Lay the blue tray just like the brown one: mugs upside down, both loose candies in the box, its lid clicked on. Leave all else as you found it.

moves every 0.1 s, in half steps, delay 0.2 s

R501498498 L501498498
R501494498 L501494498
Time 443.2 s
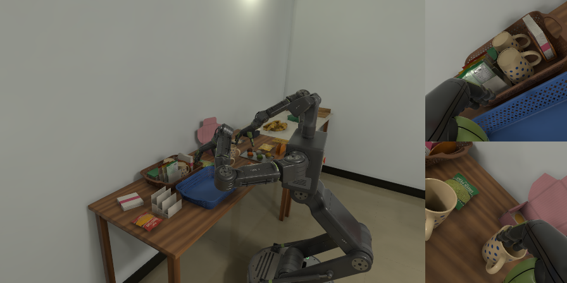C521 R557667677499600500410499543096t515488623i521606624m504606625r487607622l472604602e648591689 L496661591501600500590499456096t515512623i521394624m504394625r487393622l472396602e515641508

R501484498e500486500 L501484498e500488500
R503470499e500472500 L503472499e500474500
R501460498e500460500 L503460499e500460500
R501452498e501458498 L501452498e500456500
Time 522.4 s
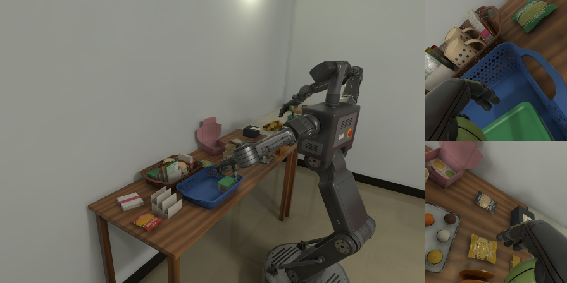C521 R631628702499600500435499576096t515488623i521606624m504606625r487607622l472604602e719552676 L524682595497600497582501442077t515500624i524408625m506409625r490459562l479460556e536612508

L539456542500550500500t500496500i500505500m500505500
L542472545498556499500t500496500
L544480546498558499500t500499500i500501500m500501500
L547484550501558498500t500493500i500503500m500503499r500500499l500500499
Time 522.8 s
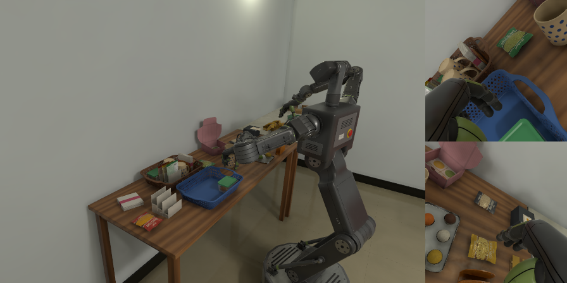C521 R631628702499600500435499576096t515488623i521606624m504606625r487607622l472604602e719552676 L530671602497600498565501424056t515489624i524417625m506418625r490460566l479461560e535610508

L549488555501558498500t500498500i500502500m500502500r501500500
L552490558500558500500t500493499i499505499m500505499r500500498
L555492560500558500500t500501500i500499500m500499500r500500501l501500500e482526560
L559494561498558499500e481524572
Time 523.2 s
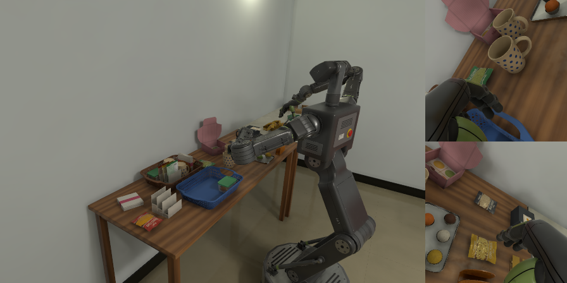C521 R631628702499600500435499576096t515488623i521606624m504606625r487607622l472604602e719552676 L541668614497600499522499403048t515485624i524422625m506422625r490460566l478461559e532616518

L560496564498558499500r500500501
L559498566500558500500
L559500566500558500500
L559500566500558500500
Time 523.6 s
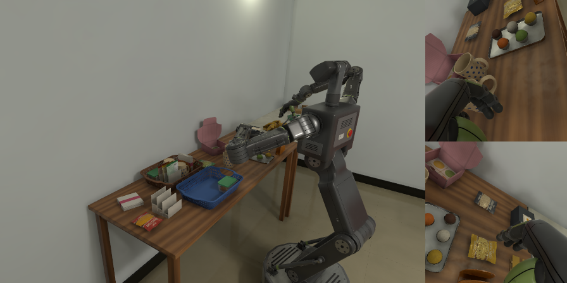C521 R631628702499600500435499576096t515488623i521606624m504606625r487607622l472604602e719552676 L553667628498600499479499402049t515485624i524420625m506421625r490460566l479461559e528621535

L559500566501558498500
L558502563501556498500
L555504562500558500500
L553504559500558500500
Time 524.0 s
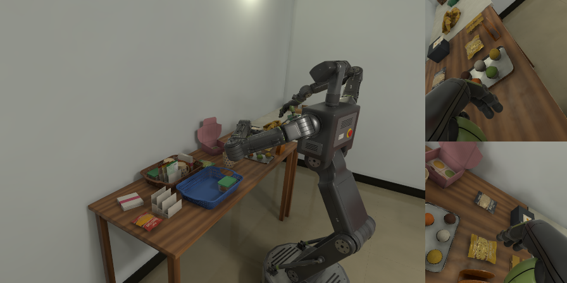C521 R631628702499600500435499576096t515488623i521606624m504606625r487607622l472604602e719552676 L564667641498600500444499417050t515485624i524420625m506421625r490460566l479461559e529625551

L551504556500558500500
L546504551500556500500
L543504548501556498500
L540506545501558498500
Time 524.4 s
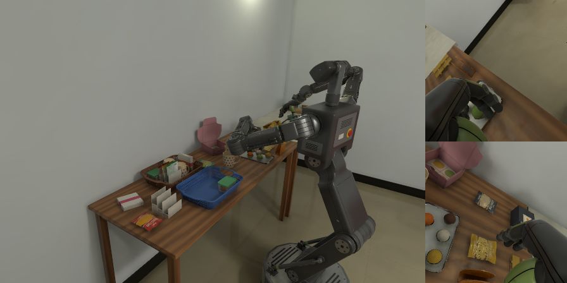C521 R631628702499600500435499576096t515488623i521606624m504606625r487607622l472604602e719552676 L576669655499600500415499448050t515485624i524420625m506421625r490460566l479461559e534627573

L539504542502556501500
L532504533502544501500
L524502525500532500500
L512500512500518500500
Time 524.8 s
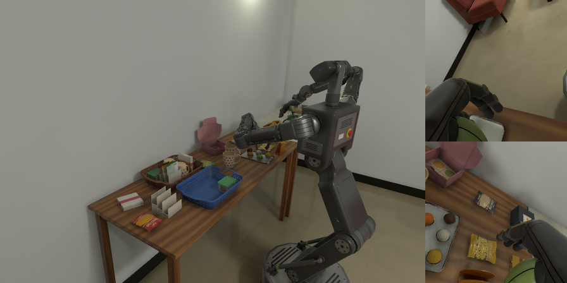C521 R631628702499600500435499576096t515488623i521606624m504606625r487607622l472604602e719552676 L586670666500600500400500491050t515485624i524420625m506421625r490460566l479461559e547626596

hold
hold
hold
hold
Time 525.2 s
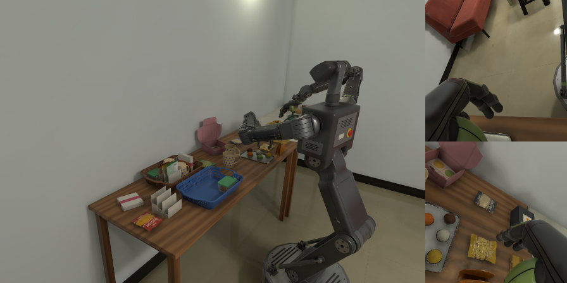C521 R631628702499600500435499576096t515488623i521606624m504606625r487607622l472604602e719552676 L589670669500600500400500503050t515485624i524420625m506421625r490460566l479461559e550625600

B502499497
B507497487
B515494472
L499500502 B524490457
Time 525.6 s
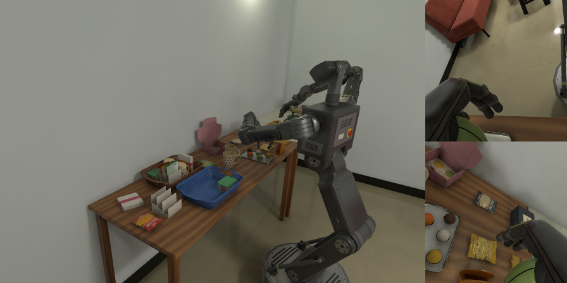C521 R632628703499600500435499576096t515488623i521606624m504606625r487607622l472604602e720552676 L589670669500600500400500503050t515485624i524420625m506421625r490460566l479461559e550625603

B531487445
B535484437
B538482430
B540481427
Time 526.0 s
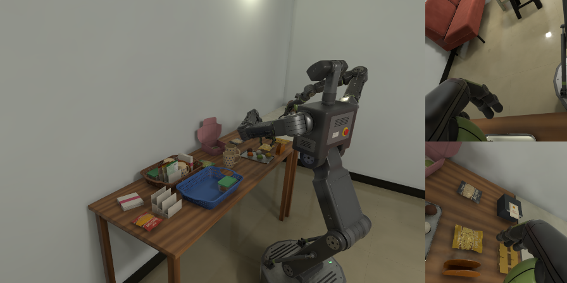C521 R643627713499600501444499583096t515488623i521606624m504606625r487607622l472604602e728552677 L597670685500600500401500514050t515485624i524420625m506421625r490460566l479461559e551625622

B540482427
B537483430
B534484436
B529487446
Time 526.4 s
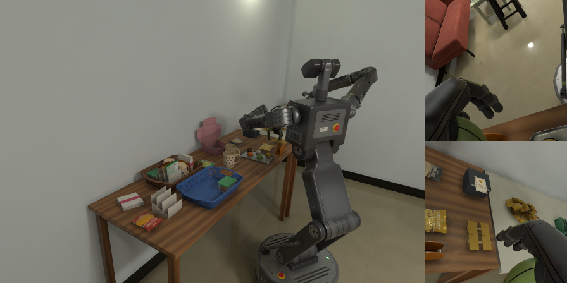C521 R672628732499600500466499594096t515488623i521606624m504606625r487607622l472604602e747552675 L620671716500600500407500538050t515485624i524420625m506421625r490460566l479461559e561625669

B523490457
B516493471
B508497486
hold
